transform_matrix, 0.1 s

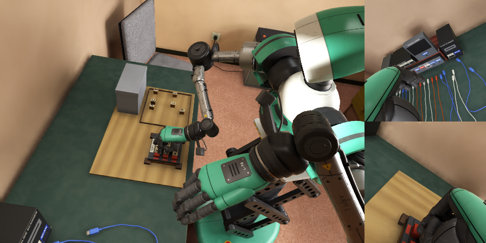R 458 -78 64, 34 -1 -94, 90 -29 33, 0, tips 21 44 80, 17 47 124, 6 43 74, -10 40 66, -23 39 60. L 438 301 450, 0 0 -100, -100 0 0, 96, tips 15 12 123, 21 -106 124, 4 -106 125, -13 -107 122, -28 -104 102. Base. Camera 583 498 902, -21 -64 -74, -98 18 12
right matrix: 0.279 0.897 0.344 0.458 0.956 -0.292 -0.014 -0.078 0.087 0.333 -0.939 0.064; gripper: 0.000; thumb: 0.021 0.044 0.080; index: 0.017 0.047 0.124; middle: 0.006 0.043 0.074; ring: -0.010 0.040 0.066; little: -0.023 0.039 0.060
left matrix: 0.001 -1.000 -0.001 0.438 -1.000 -0.001 0.000 0.301 0.000 0.001 -1.000 0.450; gripper: 0.096; thumb: 0.015 0.012 0.123; index: 0.021 -0.106 0.124; middle: 0.004 -0.106 0.125; ring: -0.013 -0.107 0.122; little: -0.028 -0.104 0.102
base: 0.000 0.000 0.000

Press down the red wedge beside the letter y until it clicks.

right matrix: 0.279 0.897 0.344 0.462 0.956 -0.292 -0.014 -0.080 0.088 0.333 -0.939 0.060; middle: 0.006 0.043 0.075; little: -0.022 0.039 0.060
left matrix: 0.002 -1.000 -0.002 0.438 -1.000 -0.002 0.000 0.301 0.000 0.002 -1.000 0.449
